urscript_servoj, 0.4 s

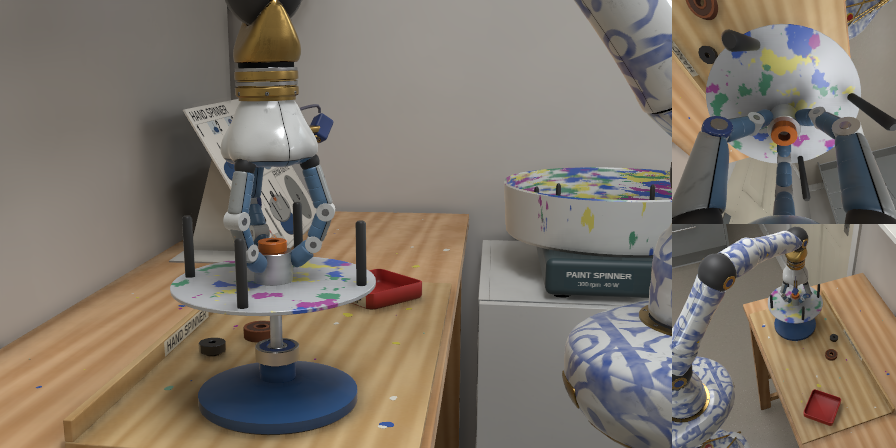R joints -2 29 20 83 -9 70 -98, 542 141 162, -1 1 -100, -51 86 1, 30, tips 0 -23 145, 20 11 145, -21 12 145. Torso joints 514. Camera 436 918 351, 6 -98 -20, -100 -5 -2
servoj([-0.0402, 0.5010, 0.3443, 1.4571, -0.1627, 1.2152, -1.7049])
rq_move(201)
set_thumb([0.000, -0.023, 0.145])
set_index([0.020, 0.011, 0.145])
set_middle([-0.021, 0.012, 0.145])
set_torso([0.514])

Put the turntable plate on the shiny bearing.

servoj([-0.0397, 0.5117, 0.3419, 1.4911, -0.1678, 1.1702, -1.7004])
rq_move(228)
set_thumb([0.000, -0.001, 0.135])
set_index([-0.008, -0.005, 0.127])
set_middle([0.008, -0.004, 0.128])
